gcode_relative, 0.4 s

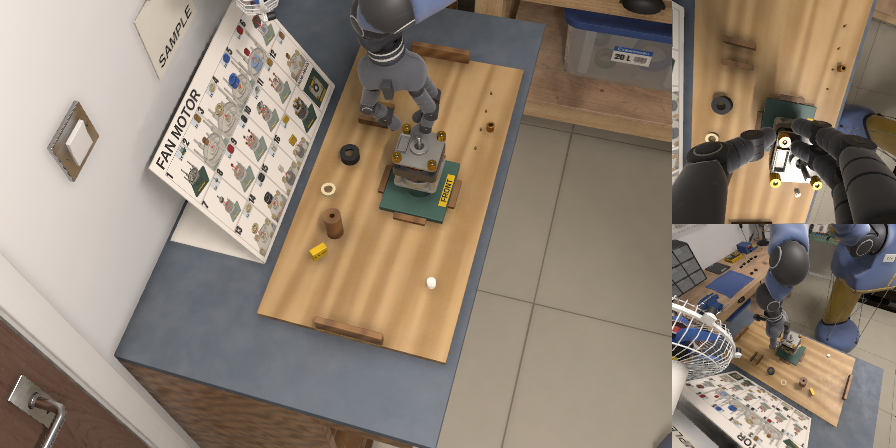R 532 -787 160, -12 8 -99, -84 53 14, 18, tips 0 -21 176, 15 18 178, -15 20 178. Base. Camera 863 11 1330, -11 -49 -87, -92 37 -10

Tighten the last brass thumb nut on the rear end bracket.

G91 G1 X2.9 Y0.2 Z2.1 A0.0 B-0.1 C25.0 S18.0
